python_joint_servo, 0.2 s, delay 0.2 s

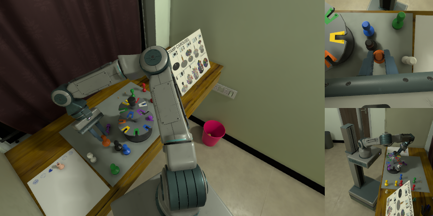R joints 24 62 77 105 -44 93 43, 418 157 120, -44 -22 -87, -46 89 1, 20. Torso joints 558. Base. Camera -10 110 697, 56 -34 -75, -52 -85 0
arm.servo_j([0.423, 1.082, 1.336, 1.825, -0.764, 1.621, 0.742])
arm.gripper.move(0.020)
torso.move(0.558)
base.move(0.000, 0.000, 0.000)

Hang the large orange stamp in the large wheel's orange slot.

arm.servo_j([0.408, 1.014, 1.256, 1.765, -1.006, 1.722, 0.076])
arm.gripper.move(0.016)
